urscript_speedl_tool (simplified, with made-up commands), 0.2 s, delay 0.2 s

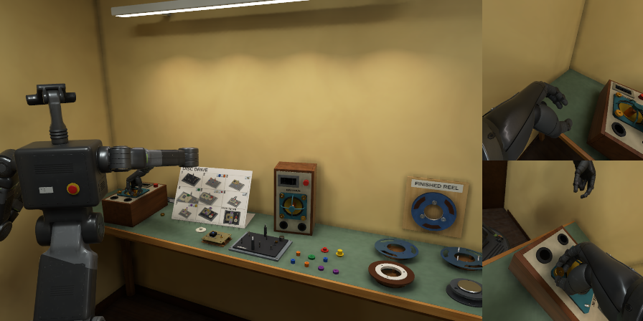R -583 683 1885, 0 100 0, -100 0 9, 14, tips 14 33 124, 24 63 126, 6 62 125, -10 40 60, -21 40 54. L -887 615 1844, 64 71 30, 42 0 -91, 29, tips 15 -25 124, 24 -68 125, 6 -69 126, -10 -40 66, -21 -39 60. Base. Camera 836, -1 26 96, 100 2 0

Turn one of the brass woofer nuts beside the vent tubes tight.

right: speedl(in_tool([0.006, 0.000, 0.000, 0.04, 0.00, 1.33]), a=5)
right: rq_move(255)
right: set_thumb([0.000, 0.000, 0.000])
right: set_index([0.000, 0.000, 0.000])
right: set_middle([0.000, 0.000, 0.000])
right: set_ring([0.000, 0.002, -0.007])
right: set_little([0.000, 0.000, 0.000])
left: speedl(in_tool([0.000, 0.000, 0.000, 0.00, 0.00, 0.00]), a=5)
left: rq_move(177)
left: set_thumb([0.000, 0.000, 0.000])
left: set_index([0.000, 0.000, 0.000])
left: set_middle([0.000, 0.000, 0.000])
left: set_ring([0.000, 0.000, 0.000])
left: set_little([0.000, 0.000, 0.000])
set_base([0.000, 0.000, 0.00])
